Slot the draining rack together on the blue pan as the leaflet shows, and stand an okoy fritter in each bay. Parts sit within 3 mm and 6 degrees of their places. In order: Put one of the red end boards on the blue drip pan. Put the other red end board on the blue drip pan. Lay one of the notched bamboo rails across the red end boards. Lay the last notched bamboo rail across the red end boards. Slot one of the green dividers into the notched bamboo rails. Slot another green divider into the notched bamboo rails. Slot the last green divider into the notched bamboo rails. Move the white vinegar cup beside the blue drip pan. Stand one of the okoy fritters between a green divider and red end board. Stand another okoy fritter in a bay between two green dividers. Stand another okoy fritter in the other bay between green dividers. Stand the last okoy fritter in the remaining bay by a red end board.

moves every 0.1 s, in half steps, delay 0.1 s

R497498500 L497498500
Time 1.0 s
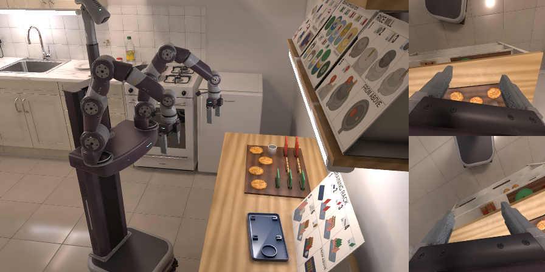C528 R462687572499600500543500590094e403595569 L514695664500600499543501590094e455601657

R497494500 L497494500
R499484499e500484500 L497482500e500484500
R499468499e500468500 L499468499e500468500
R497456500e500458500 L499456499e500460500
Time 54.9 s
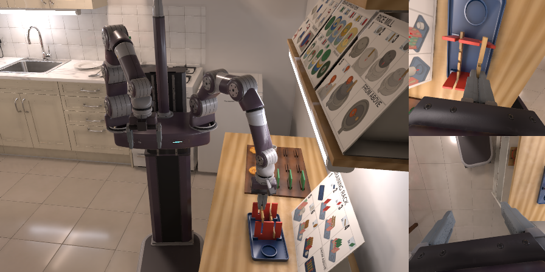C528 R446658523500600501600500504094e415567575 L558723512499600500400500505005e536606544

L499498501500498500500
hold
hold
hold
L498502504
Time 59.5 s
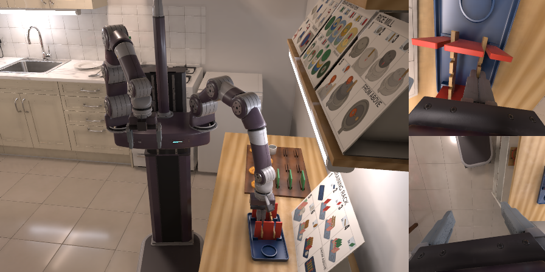C528 R446658523500600501600500504094e415567575 L558742512500600499400500504005e539622539

hold
hold
L497492503
L497484503
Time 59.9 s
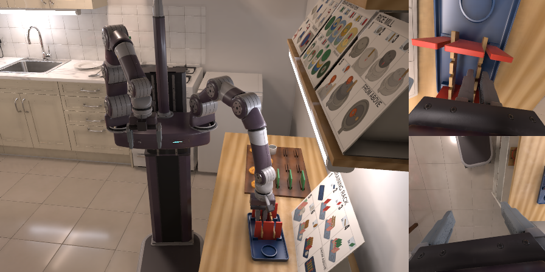C528 R446658523500600501600500504094e415567575 L558742512500600500400500504016e539622539

L497472503
L498456504
L503446516500500500514
L511444533
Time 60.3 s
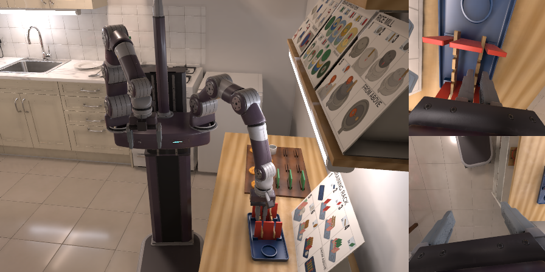C528 R446658523500600501600500504094e415567575 L558736513500600499400500504016e538617541

L519452553500502500500
L527466572
L532482587503502500500
L535494592503504500500
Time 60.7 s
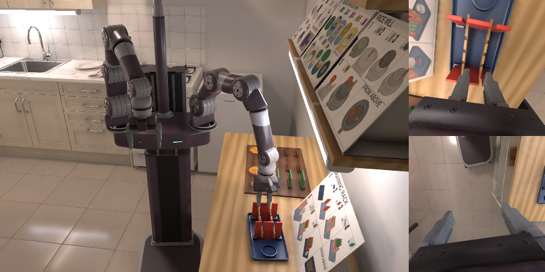C528 R446658523500600501600500504094e415567574 L563726523500600499400500505030e541607549

L536502594500504500500
L536506597500504500500
L536506597
L536506597501504499500
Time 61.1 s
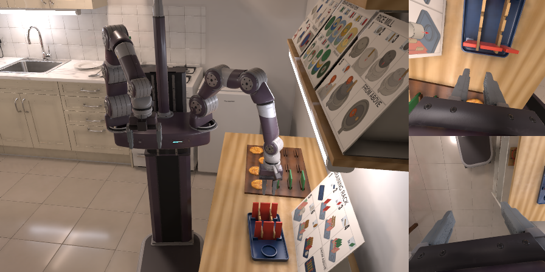C528 R446658523500600501600500504094e415567574 L571726543500600498400500508030e548605561

L536508597
L536508597501504499500
L536508597
L536508597503504500500
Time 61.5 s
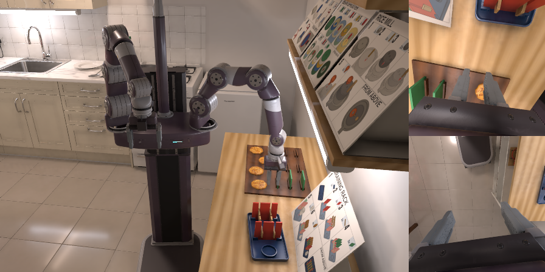C528 R446658523500600501600500504094e415567574 L580728564500600498401500511030e555605574

L536508594
L535508590503502497500
L527506575503502497500
L520502552501502499500
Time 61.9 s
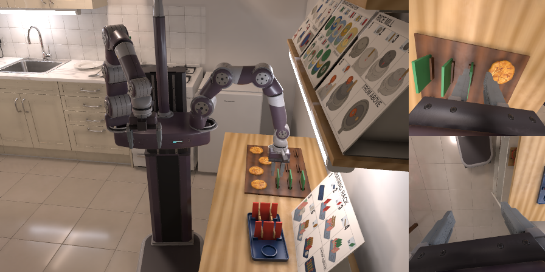C528 R446658523500600501600500504094e415567574 L588730584500600499401500513030e561608588

L510502532
L505500514
hold
hold
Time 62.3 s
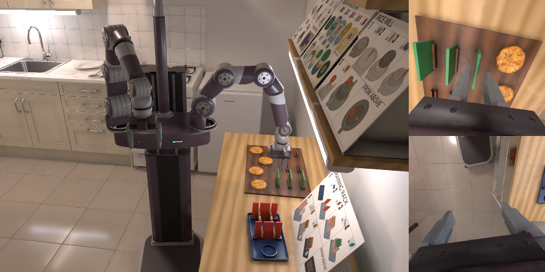C528 R446658523500600501600500504094e415567574 L591731591500600499401500514030e562609593

hold
hold
L497504500
L499512499
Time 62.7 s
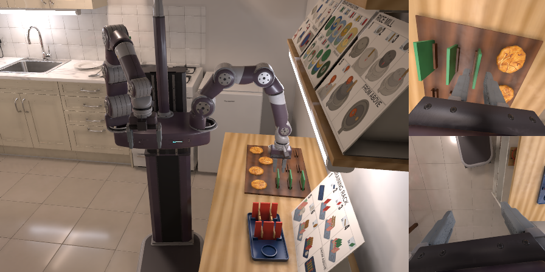C528 R446658523500600501600500504094e415567574 L592731591501600499401501514030e562609593

L500522500
L500526500
L500522500
L500516500
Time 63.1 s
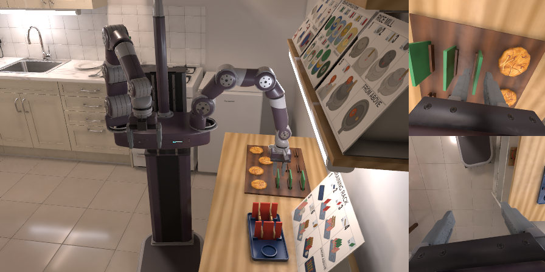C528 R446658523500600501600500504094e415567574 L592736591500600499401500514030e564613593

hold
hold
L497498500500500500470
hold
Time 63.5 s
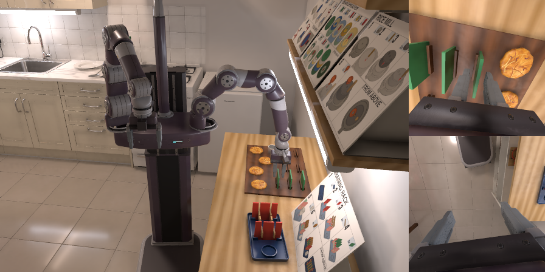C528 R446658523500600501600500504094e415567574 L592738591500600499401501514030e565615593

hold
hold
L499496501
L499488501
L499478501
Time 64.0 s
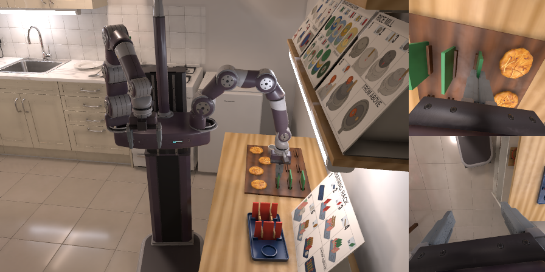C528 R446658523500600501600500504094e415567574 L592738591500600499401500514005e565615593

L497464500
L497454497500502500500
L494452487501506501500
L489454475501512501500
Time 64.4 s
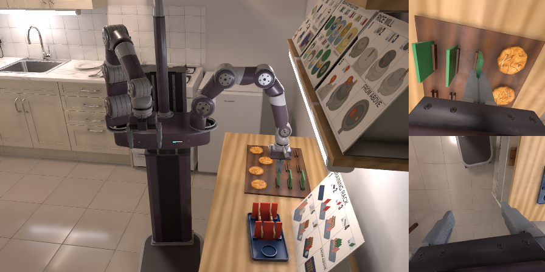C528 R446658523500600501600500504094e415567574 L592732591501600499401501514004e562609593

L484464455500522500500
L480474440500530500500
L477478432499534501500
L475478428499536501500
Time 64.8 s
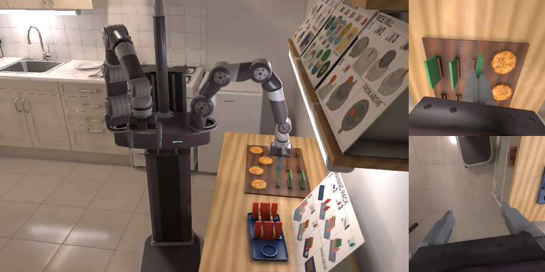C528 R446658523500600501600500504094e415567574 L589723582501600500404500530004e558602586

L474480426499536501500
L475480428499536501500
L475480428499536501500
L475478428499536499500
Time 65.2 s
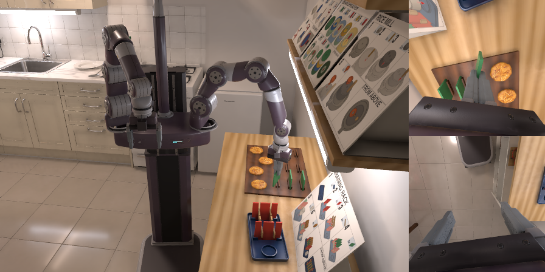C528 R446658523499600501600500504094e415567574 L584719566500600500416500554004e553599577

L475478428499536499500
L475480428499536501500
L475480428499534501500
L475482428499534501500
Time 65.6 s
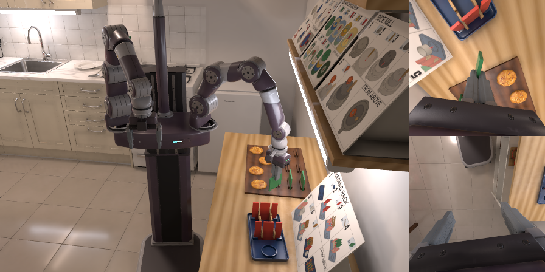C528 R446658523500600501600500504094e415567574 L578714550501600500434501575004e547596568

L477486427499536501500
L475492428499536501500
L475496428499536501500
L477496427500536500500
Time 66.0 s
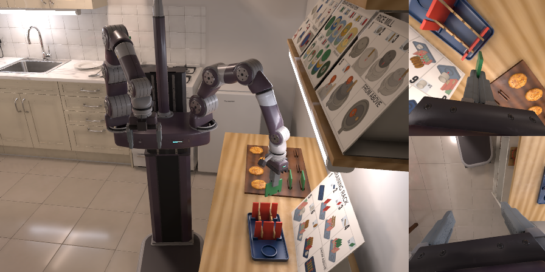C528 R446658523500600501600500504094e415567574 L573712534500600500456500590004e542596560

L475498428500536500500
L477498429497536500500
L478500431497536500500
L478502434499532501500
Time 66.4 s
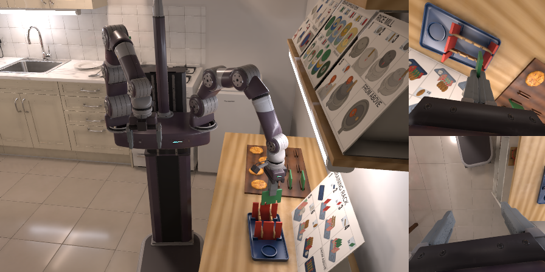C528 R446658523500600501600500504094e415567574 L568712518500600500482500598004e538599551

L481516447499526501500
L488532463497518500500
L494544481499510499500
L497550494
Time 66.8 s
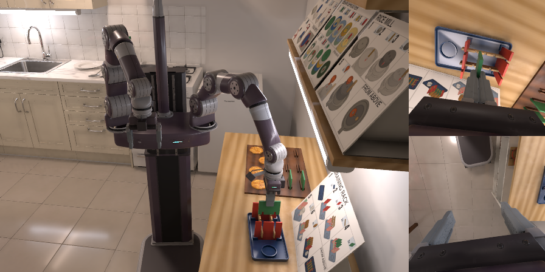C528 R446658523500600501600500504094e415567575 L564716506500600500502500600004e537605544

L499542501
L497526503
L497512503
hold
